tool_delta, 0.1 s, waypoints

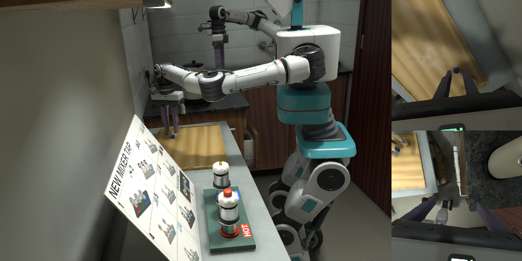R 97 297 1526, 0 100 0, 20 0 98, 128. L -145 481 1225, 0 100 0, -92 0 40, 33. Base. Camera 1367, -3 37 93, 100 9 0

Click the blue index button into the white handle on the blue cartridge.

R500500500 L500500499499500501500 B500500500
